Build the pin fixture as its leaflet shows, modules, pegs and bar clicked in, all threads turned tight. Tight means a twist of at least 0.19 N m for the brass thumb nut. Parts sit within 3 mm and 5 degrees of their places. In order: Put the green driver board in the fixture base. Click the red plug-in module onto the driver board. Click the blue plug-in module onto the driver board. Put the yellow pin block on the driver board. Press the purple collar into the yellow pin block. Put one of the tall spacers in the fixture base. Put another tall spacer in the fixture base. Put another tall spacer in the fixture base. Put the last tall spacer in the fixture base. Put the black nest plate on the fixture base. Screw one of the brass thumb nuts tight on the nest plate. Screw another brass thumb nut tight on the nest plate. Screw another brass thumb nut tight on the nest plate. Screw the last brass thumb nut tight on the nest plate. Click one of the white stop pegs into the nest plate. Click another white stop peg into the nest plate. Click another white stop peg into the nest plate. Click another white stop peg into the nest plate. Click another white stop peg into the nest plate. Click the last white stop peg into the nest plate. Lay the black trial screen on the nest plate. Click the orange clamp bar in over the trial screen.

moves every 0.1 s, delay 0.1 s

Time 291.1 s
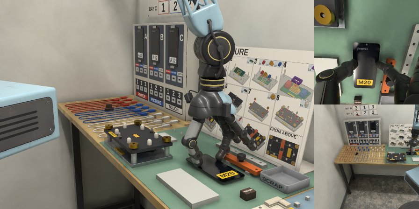C514 R540581439500600500588499548046t500465676i530625657m500534678r470624658e487410425

R499496500i500492506r500491507
R499487500t500509498i500492506r500492506
R495470503i500492506r500492505
R488457507i500492505r500492505
R475459516i500492505r500493505
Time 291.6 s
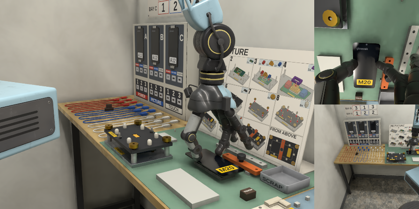C514 R539575439500600500588500548046t500465676i530613667m500534678r470611668e482406424

R465471523r500492504
R459484527i500494503r500495503
R455492528i500494503r500499500
R454497528i500495503r500498501e466496512
R455499530i500495503
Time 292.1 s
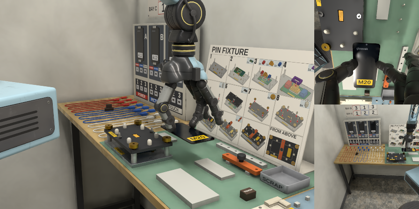C514 R521561451500600500588499548046t500465676i530602673m500534678r470602674e462396423

R454501530
R454502529i500498501r500497501
R455503529
R458506527
R472509518r500497501
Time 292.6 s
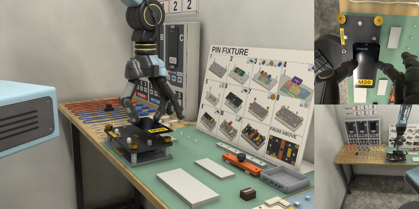C514 R496562468500600500588500548046t500465676i530597676m500534678r470598675e446396429

R488510507
R498506501
hold
hold
hold
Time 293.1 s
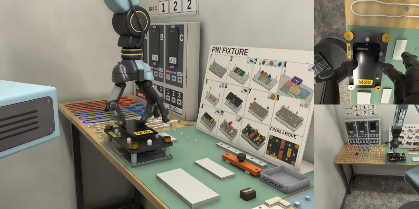C514 R489565473500600500588500548046t500465676i530598676m500534678r470595676e442398432

hold
R500500500
R500502500
R501504500500500499500
R501506501
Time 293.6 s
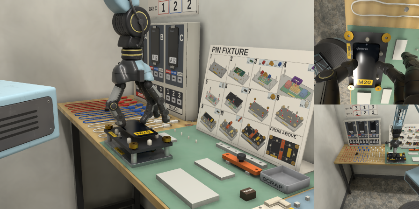C514 R489566473500600500588500548046t500465676i530598676m500534678r470595676e443398433

R501506501
R501506500
R500505499
R499505500
R500506500
